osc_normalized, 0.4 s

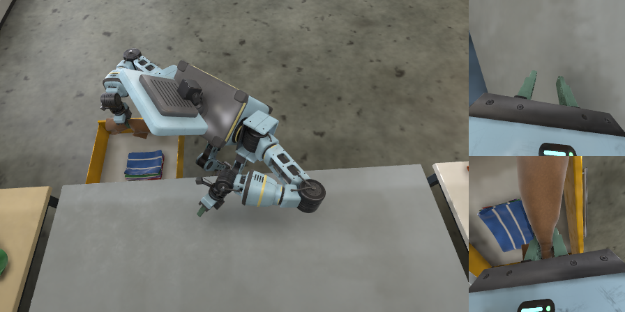R 290 -437 833, -1 1 -100, -80 -60 0, 20. L 447 233 940, 54 -24 -81, -83 0 -56, 40. Base. Camera 570 544 2000, -34 -30 -89, -58 81 -5

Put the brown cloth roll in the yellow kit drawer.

[-0.046, -0.032, -0.241, -0.074, 0.092, 0.000, 0.73, 0.000, 0.000, 0.000, 0.000, 0.000, 0.000, 0.27, 0.000, 0.000, 0.000]
